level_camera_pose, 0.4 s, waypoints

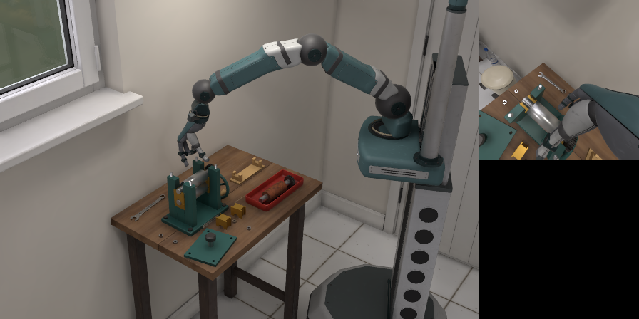R -142 1053 1727, 29 88 -38, -76 46 47, 54, tips 15 -3 125, 15 89 126, 6 44 75. Base. Camera 1266, 0 52 85, 100 0 0
R464763682529588462424546547054t500500500i500500500m500500500 B500500500

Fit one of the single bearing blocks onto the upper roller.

R468764679529593475410535527038t500512499i500487500m500499500
